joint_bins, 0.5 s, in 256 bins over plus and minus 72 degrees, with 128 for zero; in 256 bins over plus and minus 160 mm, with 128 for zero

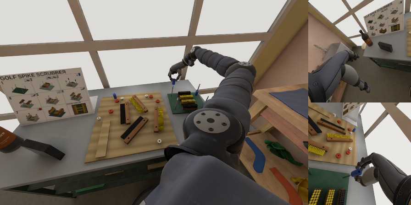R joints 71 95 -77 61 127 -67 -65, 396 -692 182, 0 0 -100, 92 39 0, 15, tips 15 31 124, 24 62 125, 6 61 125, -11 43 56, -22 42 51. L joints 4 118 36 118 110 -79 43, 401 304 462, 0 0 -100, -100 0 0, 96, tips 15 12 123, 21 -106 124, 4 -106 125, -13 -107 122, -28 -104 102. Torso joints 778. Base. Head -52 44. Camera 100 -65 604, 44 -57 -70, -79 -61 0

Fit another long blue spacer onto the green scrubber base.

126 128 125 128 131 131 126 2 128 128 128 128 128 128 128 128 128 128 128 128 128 128 128 128 128 128 128 128 128 128 255 128 128 128 128 128 128 128 128 128 128 128 128 128 128 128 128 128 128 128 128 128
